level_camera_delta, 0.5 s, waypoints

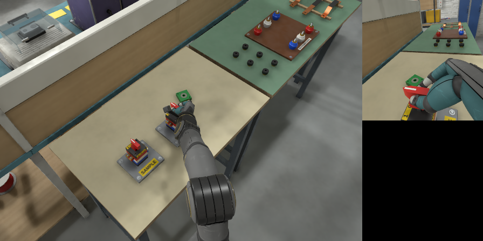R -7 817 635, -55 63 54, 71 1 71, 3, tips 13 28 104, 13 48 106, 6 38 53. Base. Camera 950, 1 82 58, 100 -1 0

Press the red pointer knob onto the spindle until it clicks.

R498514501497505500497t502514495i502486495m500500500 B500500500
